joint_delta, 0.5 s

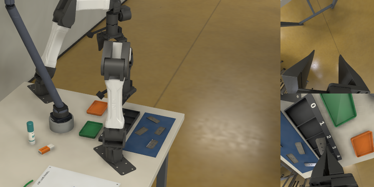R joints 49 2 117 61 90 28, 197 -111 60, 0 1 -100, -35 94 1, 0. L joints 1 25 73 82 92 -1, 397 298 125, -1 3 -100, 3 100 3, 75. Camera -716 -1472 1087, 52 69 -50, 81 -59 3

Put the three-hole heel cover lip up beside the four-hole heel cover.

R243356649499496368500
